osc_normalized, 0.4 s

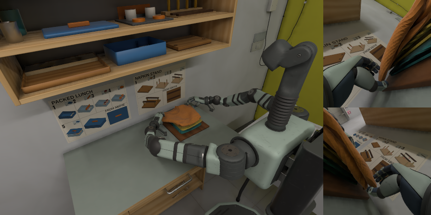R 693 -125 61, 48 58 -66, 43 51 75, 25, tips 13 20 104, 18 58 105, 3 57 105, -11 58 102. L 684 125 50, 47 -56 -68, -43 52 -74, 35, tips 13 -16 105, 18 -63 105, 3 -63 105, -10 -63 102. Base. Camera -165 618 800, 72 -42 -55, -53 -84 -6

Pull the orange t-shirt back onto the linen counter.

[0.000, 0.000, 0.000, 0.000, 0.000, 0.000, 0.69, 0.001, 0.026, 0.000, 0.000, -0.041, 0.000, 0.000, -0.041, 0.000, 0.000, -0.035, 0.000, 0.000, 0.000, 0.000, 0.000, 0.000, 0.000, 0.45, 0.001, -0.037, 0.000, 0.000, 0.019, 0.000, 0.000, 0.036, 0.000, 0.000, 0.043, 0.000, 0.000, 0.000, 0.000]
